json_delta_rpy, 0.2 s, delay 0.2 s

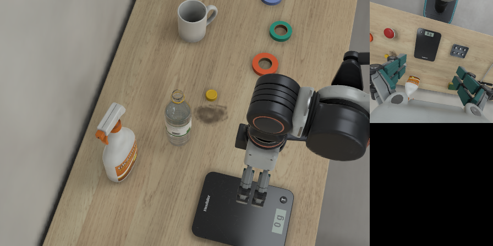R 493 -16 353, 0 0 -100, 0 100 0, 120. Camera 505 456 1417, 12 -45 -89, -97 -26 0

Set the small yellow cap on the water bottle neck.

{"arm": {"position": {"x": 6.7, "y": -14.0, "z": -7.2}, "rotation": {"roll": -0.1, "pitch": 0.1, "yaw": 3.5}, "grip": 0.67}}
